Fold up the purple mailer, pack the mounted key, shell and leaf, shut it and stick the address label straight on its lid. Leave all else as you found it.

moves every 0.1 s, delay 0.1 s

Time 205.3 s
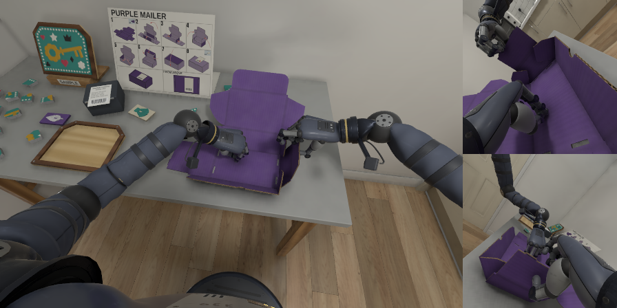C555 R536622341454588511414453520030t516515607i516578607m506544574r490541567l478539560e619587266 L503648351517597520402515510000t512460620i523458623m506450625r490458560l479460555e414613294

R496501502
R521505497501500504500t500502499
R541511493502500508500r500499498
R547521492502500510500t500502499
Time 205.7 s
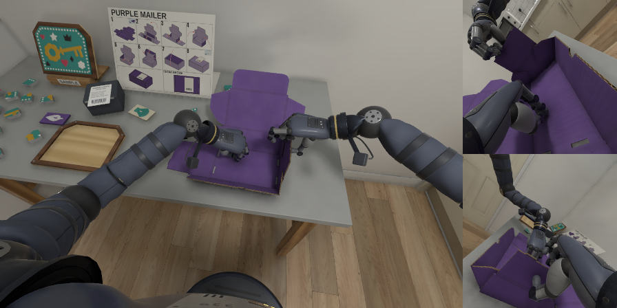C555 R535622341454588510414453520030t516516607i516578607m506544574r490540566l478539560e618586267 L504648351517597520402515510000t512460620i523457623m506450625r490458560l479460555e415613294

R545526492502500511500e505515474
R539512494502500507500t499500500
R532493495t500499500r500500501
R519478497
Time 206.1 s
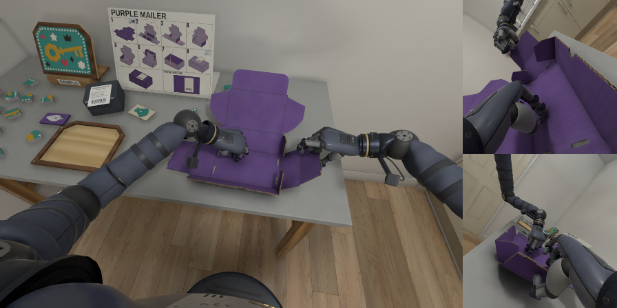C555 R553628337443581514421441518028t516518606i516578607m506544574r490540565l478539560e621591256 L503648351517597520402515510000t512460620i523457623m506450625r490458560l479460555e414613294

R509472500499500500500
R503480501t500499500
hold
hold
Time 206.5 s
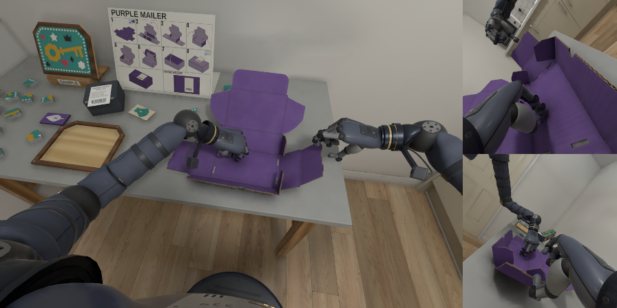C555 R559619336443581513421441518029t516517607i516578607m506544574r490540566l478539560e625587254 L504648351517597520402515510000t512460620i523457623m506450625r490458560l479460555e415613294

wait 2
Ri500500501
Rt501498504i500503506m500500504
Rt503491512i501512514m499505522
Rt499482516i503521516m499528544
